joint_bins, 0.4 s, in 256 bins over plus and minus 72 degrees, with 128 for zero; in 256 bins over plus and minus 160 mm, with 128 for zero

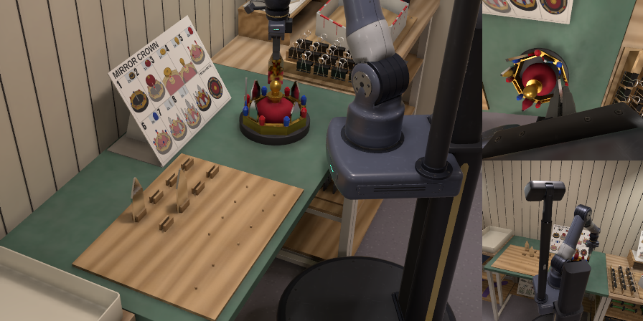R joints 58 32 93 0 56 -52, 285 -362 199, 0 0 -100, -10 -99 0, 4. Torso joints 578. Base. Camera 455 1448 1119, -3 -81 -59, -100 4 -1

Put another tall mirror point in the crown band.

128 130 129 128 126 128 0 128 128 128 128
